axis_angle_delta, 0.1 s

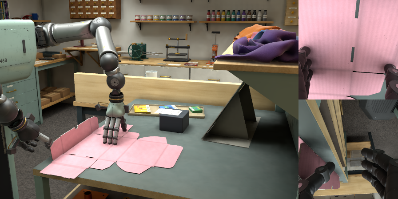R 426 -186 893, -7 64 -76, -99 -11 -1, 47, tips 0 -33 145, 23 31 146, 0 32 146, -23 32 147. L 599 79 867, 1 -1 -100, -10 99 -1, 126, tips 0 76 145, 23 -74 147, 0 -74 147, -23 -74 147. Base. Camera 1223 -974 1352, -40 88 -26, 91 41 0

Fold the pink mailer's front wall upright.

right position: 3.7 -0.4 0.3; rotation: -0.53 -0.69 -0.49 0.1; gripper: 4.7; thumb: 0.0 0.0 0.0; index: 0.0 0.1 0.1; middle: 0.0 0.0 0.1; ring: 0.0 0.0 0.0
left position: -0.1 0.0 -1.5; rotation: 0.94 0.20 -0.26 1.0; gripper: 11.7; thumb: 0.0 -1.4 0.5; index: 0.0 0.9 0.3; middle: 0.0 0.3 0.1; ring: 0.0 0.2 0.0
base: 0.0 0.0 0.0
